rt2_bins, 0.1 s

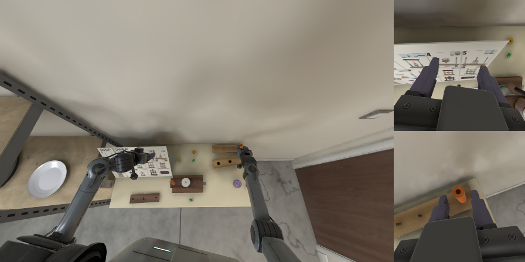R 562 -259 96, 67 0 -74, 0 -100 -1, 40. L 348 331 294, 42 0 -91, 0 -100 0, 69. Base. Head 11 66. Camera 219 11 1038, 40 8 -91, 19 -98 0

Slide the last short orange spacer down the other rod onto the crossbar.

0 131 128 125 128 128 128 147 128 128 128 128 128 128 69 128 128 128 128 128
